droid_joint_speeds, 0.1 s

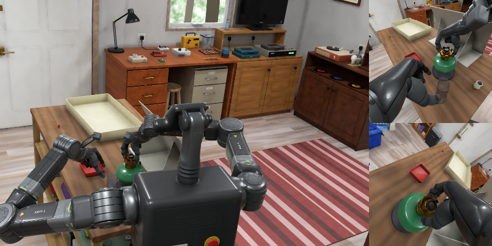R joints 99 16 -96 86 -112 63 -126, 553 37 158, 0 0 -100, 92 39 0, 51, tips 15 14 124, 24 80 125, 6 80 125, -10 41 59, -21 40 54. L joints 46 57 -28 121 77 -71 49, 437 174 191, -9 -53 -84, -98 17 0, 38, tips 15 -10 124, 15 -83 126, 6 -44 74, -10 -41 66, -22 -39 60. Torso joints 306. Base. Camera -918 390 1049, 84 -33 -42, -32 -94 10

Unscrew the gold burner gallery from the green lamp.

[-0.07, 0.09, 0.10, -0.10, 0.36, -0.24, -0.96, 0.61, -0.002, -0.039, 0.004, 0.005, 0.021, -0.001, 0.001, 0.026, 0.005, 0.001, -0.004, 0.011, 0.000, 0.000, 0.000, 0.00, 0.00, 0.00, 0.00, 0.00, 0.00, 0.00, 0.60, 0.000, 0.000, 0.000, 0.000, 0.000, 0.000, 0.000, 0.000, 0.000, 0.000, 0.000, 0.000, 0.000, 0.000, 0.000, 0.000, 0.000, 0.000, 0.00]
